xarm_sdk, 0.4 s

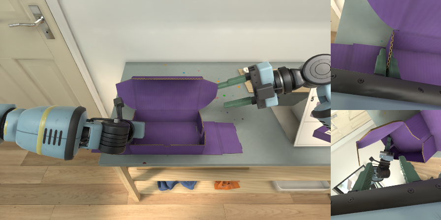R 522 -175 191, 12 87 -48, -36 -41 -83, 55. L 539 115 24, 70 -7 -71, -10 -99 0, 2. Base. Head 0 50. Camera 182 0 527, 65 0 -76, 0 -100 0
right.set_servo_cartesian([522.2, -174.6, 190.8, -120.1, 15.4, -16.7])
right.set_gripper_position(423)
left.set_servo_cartesian([539.0, 114.6, 24.1, 180.0, -44.4, -5.7])
left.set_gripper_position(19)
base.move(0.0, 0.0, 0.0)
head.move(0.1, 49.8)

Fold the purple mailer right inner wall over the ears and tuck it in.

right.set_servo_cartesian([497.0, -213.2, 147.4, -153.5, 2.5, -10.9])
right.set_gripper_position(481)
left.set_servo_cartesian([539.0, 115.5, 20.2, 180.5, -44.4, -6.0])
left.set_gripper_position(24)
